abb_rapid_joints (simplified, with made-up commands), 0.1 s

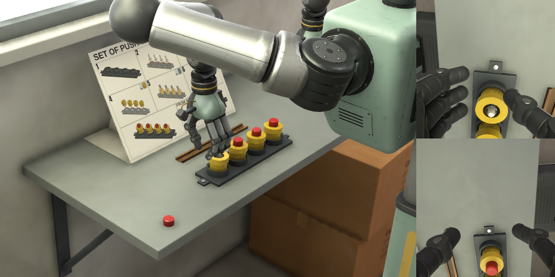R joints 122 52 -121 130 -74 11 -16, 416 -251 154, 1 0 -100, -100 -1 -1, 55, tips 0 -37 145, 23 103 129, 0 36 147, -23 100 131. L joints 110 38 -116 126 -71 10 -5, 401 169 109, -9 0 -100, 100 1 -9, 37, tips 0 28 145, 23 -26 146, 0 -27 147, -23 -26 147. Torso joints 691. Base. Camera -557 1239 942, 58 -65 -49, -73 -68 3
T_ROB_R: MoveAbsJ [121.8,52.2,-121.2,129.8,-73.7,10.7,-16.4], v10, fine, tool0;
T_ROB_R: g_MoveTo 55.1;
T_ROB_R: Set_thumb [0.0,-36.6,144.9];
T_ROB_R: Set_index [23.0,102.6,128.9];
T_ROB_R: Set_middle [0.0,36.2,146.7];
T_ROB_R: Set_ring [-23.0,100.4,131.1];
T_ROB_L: MoveAbsJ [109.6,38.2,-115.5,125.6,-70.9,9.9,-4.9], v10, fine, tool0;
T_ROB_L: g_MoveTo 37.0;
T_ROB_L: Set_thumb [0.0,28.1,144.6];
T_ROB_L: Set_index [23.0,-25.7,146.0];
T_ROB_L: Set_middle [0.0,-26.5,147.0];
T_ROB_L: Set_ring [-23.0,-26.1,146.6];
Set_torso [690.6];
Set_base [0.0,0.0,0.0];

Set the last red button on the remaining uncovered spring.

T_ROB_R: MoveAbsJ [121.8,52.1,-121.2,129.8,-73.7,10.7,-16.3], v10, fine, tool0;
T_ROB_R: g_MoveTo 55.2;
T_ROB_R: Set_thumb [0.0,-37.7,145.0];
T_ROB_R: Set_index [23.0,102.3,128.7];
T_ROB_R: Set_middle [0.0,35.8,146.7];
T_ROB_R: Set_ring [-23.0,103.7,128.0];
T_ROB_L: MoveAbsJ [111.2,47.4,-117.8,130.0,-73.0,7.8,-10.0], v400, fine, tool0;
T_ROB_L: g_MoveTo 37.2;
T_ROB_L: Set_thumb [0.0,28.3,144.6];
T_ROB_L: Set_index [23.0,-25.7,145.9];
T_ROB_L: Set_middle [0.0,-27.0,146.2];
T_ROB_L: Set_ring [-23.0,-25.8,146.8];
